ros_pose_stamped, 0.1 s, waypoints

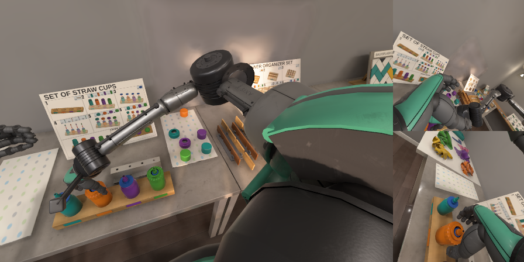R 472 5 127, 3 -8 -100, 84 54 -2, 70, tips 15 5 125, 21 89 125, 4 89 126, -13 89 121, -28 91 109. L 481 63 364, -59 -80 -9, -80 60 2, 82, tips 15 2 124, 21 -95 125, 4 -95 125, -12 -96 121, -28 -96 106. Base. Head -44 42. Camera 67 -58 613, 52 -52 -68, -70 -72 1
right_pose: {position: {x: 0.4715, y: 0.0055, z: 0.1269}, orientation: {x: 0.477, y: 0.878, z: -0.030, w: 0.034}}
right_gripper: {position: 0.0698}
right_thumb: {thumb_x: 0.0152, thumb_y: 0.0046, thumb_z: 0.1247}
right_index: {index_x: 0.0212, index_y: 0.0894, index_z: 0.1253}
right_middle: {middle_x: 0.0039, middle_y: 0.0894, middle_z: 0.1256}
right_ring: {ring_x: -0.0125, ring_y: 0.0891, ring_z: 0.1214}
right_little: {little_x: -0.0279, little_y: 0.0912, little_z: 0.1085}
left_pose: {position: {x: 0.4805, y: 0.0630, z: 0.3638}, orientation: {x: 0.338, y: -0.657, z: 0.297, w: 0.604}}
left_gripper: {position: 0.0820}
left_thumb: {thumb_x: 0.0148, thumb_y: 0.0020, thumb_z: 0.1240}
left_index: {index_x: 0.0212, index_y: -0.0948, index_z: 0.1252}
left_middle: {middle_x: 0.0041, middle_y: -0.0951, middle_z: 0.1249}
left_ring: {ring_x: -0.0123, ring_y: -0.0959, ring_z: 0.1215}
left_little: {little_x: -0.0281, little_y: -0.0963, little_z: 0.1065}
base: {forward: 0.0000, left: 0.0000, turn_left: 0.000}
head: {pan: -0.773, tilt: 0.741}

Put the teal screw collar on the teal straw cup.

right_pose: {position: {x: 0.4719, y: 0.0053, z: 0.1468}, orientation: {x: 0.477, y: 0.878, z: -0.030, w: 0.034}}
right_gripper: {position: 0.0707}
right_thumb: {thumb_x: 0.0145, thumb_y: 0.0038, thumb_z: 0.1247}
right_index: {index_x: 0.0211, index_y: 0.0904, index_z: 0.1253}
right_middle: {middle_x: 0.0038, middle_y: 0.0908, middle_z: 0.1256}
right_ring: {ring_x: -0.0125, ring_y: 0.0912, ring_z: 0.1214}
right_little: {little_x: -0.0279, little_y: 0.0927, little_z: 0.1080}
left_pose: {position: {x: 0.4801, y: 0.0628, z: 0.3634}, orientation: {x: 0.338, y: -0.657, z: 0.297, w: 0.605}}
left_gripper: {position: 0.0818}
left_thumb: {thumb_x: 0.0148, thumb_y: 0.0019, thumb_z: 0.1240}
left_index: {index_x: 0.0212, index_y: -0.0950, index_z: 0.1252}
left_middle: {middle_x: 0.0042, middle_y: -0.0953, middle_z: 0.1249}
left_ring: {ring_x: -0.0123, ring_y: -0.0960, ring_z: 0.1215}
left_little: {little_x: -0.0280, little_y: -0.0964, little_z: 0.1065}
base: {forward: -0.0004, left: -0.0001, turn_left: 0.000}
head: {pan: -0.756, tilt: 0.741}
